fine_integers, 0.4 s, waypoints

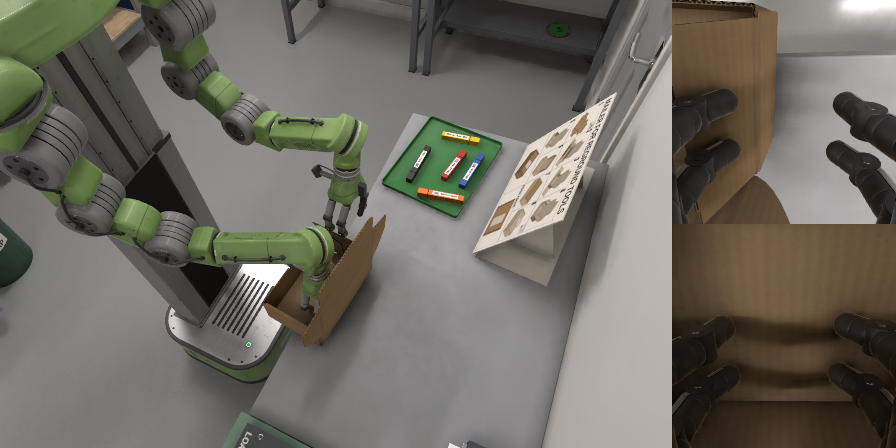R 489 -61 818, 1 1 -100, 6 100 1, 61, tips 18 -38 147, 18 39 147, -18 38 146, -18 -39 146. L 473 112 927, 0 -17 -99, 8 98 -17, 59, tips 18 38 146, 18 -37 147, -18 -38 146, -18 38 147. Base. Camera 816 -459 1900, -31 47 -83, 90 44 -9
48918,-6089,81773,1016,31316,120,6064,1838,-3767,14664,1842,3897,14685,-1842,3795,14648,-1842,-3859,14650,47323,11236,92652,1274,31229,-2679,5883,1826,3778,14641,1842,-3704,14683,-1842,-3787,14647,-1842,3787,14687,0,0,0

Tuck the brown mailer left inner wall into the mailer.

48598,-6320,80602,1004,31412,16,5793,1835,-3779,14667,1842,3671,14787,-1842,3832,14651,-1842,-3568,14853,46218,7402,89777,1266,31244,-2785,6060,1826,3809,14656,1842,-3900,14585,-1842,-3759,14646,-1842,3837,14683,5,7,-1
